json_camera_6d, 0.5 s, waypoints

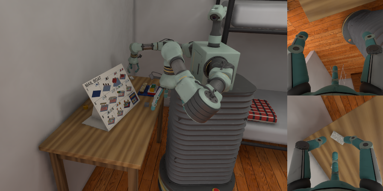R -103 -231 1879, -13 71 69, 29 70 -66, 53, tips 0 -35 147, 30 17 147, -30 17 147. L 112 36 956, -2 90 44, -3 -44 90, 142, tips 0 82 147, 71 -41 147, -71 -41 147. Base. Camera 714, 2 -90 -44
{"right": {"position": [-0.103, -0.231, 1.879], "rotation": [0.949, -0.118, 0.293, 0.290, 0.696, -0.657], "gripper": 0.053, "thumb": [0.000, -0.035, 0.147], "index": [0.030, 0.017, 0.147], "middle": [-0.030, 0.017, 0.147]}, "left": {"position": [0.112, 0.036, 0.956], "rotation": [-0.999, -0.004, -0.036, -0.030, -0.442, 0.897], "gripper": 0.142, "thumb": [0.000, 0.082, 0.147], "index": [0.071, -0.041, 0.147], "middle": [-0.071, -0.041, 0.147]}, "base": [0.000, 0.000, 0.000]}

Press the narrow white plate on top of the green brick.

{"right": {"position": [-0.114, -0.221, 1.899], "rotation": [0.938, -0.138, 0.317, 0.316, 0.715, -0.624], "gripper": 0.053, "thumb": [0.000, -0.034, 0.147], "index": [0.030, 0.017, 0.147], "middle": [-0.029, 0.017, 0.147]}, "left": {"position": [0.112, 0.036, 0.956], "rotation": [-0.999, -0.003, -0.036, -0.030, -0.442, 0.897], "gripper": 0.142, "thumb": [0.000, 0.082, 0.147], "index": [0.071, -0.041, 0.147], "middle": [-0.071, -0.041, 0.147]}, "base": [0.000, 0.000, 0.000]}
